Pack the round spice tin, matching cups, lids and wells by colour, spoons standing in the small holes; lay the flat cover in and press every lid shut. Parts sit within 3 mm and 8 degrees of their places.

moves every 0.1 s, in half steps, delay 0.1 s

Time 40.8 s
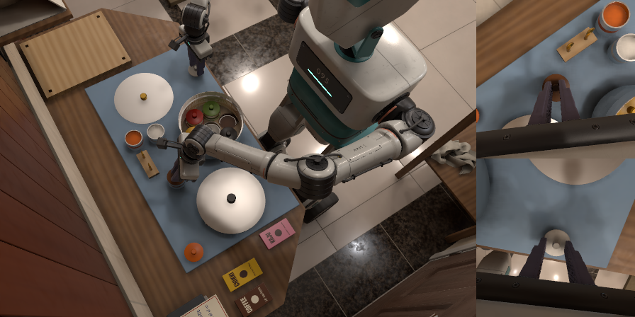C569 R484810452500600500443500582015e512730520 L471801348469595497491500600014e557717320

hold
hold
R495496497 L497530500502502499500
R490472485 L500500500502506499500
R484448469502500499500 L504464502500514497500
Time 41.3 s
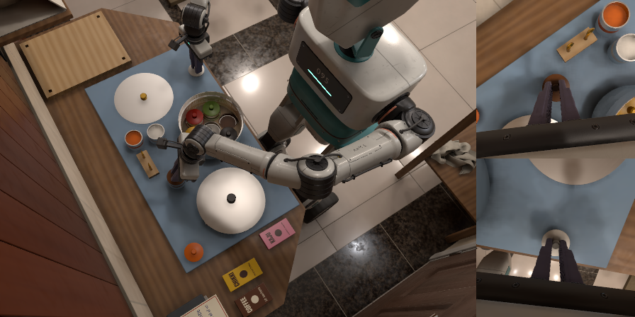C569 R484809452500600500443500582014e511730520 L471800348468595497492500600014e558717319

R476444449 L509420511500522500500
R469452431e434484443 L518396524500528500500
R463464418e428476430 L530406540500532500500e508468493
R460476412 L540424555500534500500e522456491
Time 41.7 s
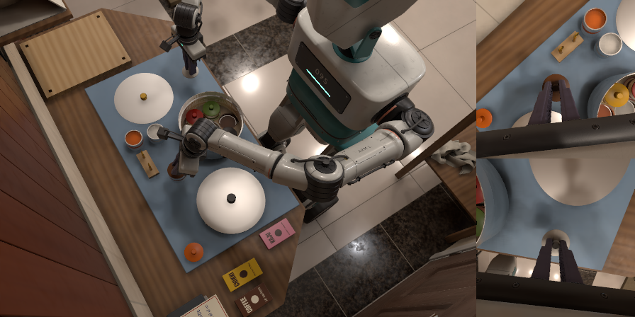C569 R478798439500600500443500582014e498727508 L474784352469595503510500600014e562708316

R460482412 L554446570500534500500e522454494
R463486413e447488419 L562460579500532500500e516464497
R460492412e454496418 L565482586502532499500e510480499
R459494411e460494415 L564492588502534499500e504486505
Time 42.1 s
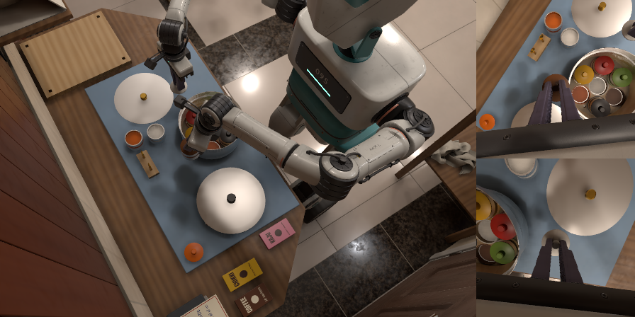C569 R469794420501600501443500582014e486724490 L486773368470595510534501594014e566700315

R458494409e466490413 L565502589502534499500e498492507
R459496411 L567506588502534499500e494496511
R459500411 L567510588502534499500e490496516
R462500414 L562510586500532500500
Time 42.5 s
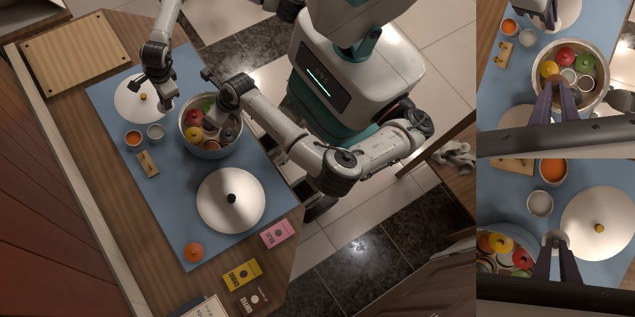C569 R460793401501600501443500582014e480722470 L500774387474595517557500582014e565699318

R466500428 L555508572500526500500
R475500447 L541504552502520499500
R485500471 L521502530
hold
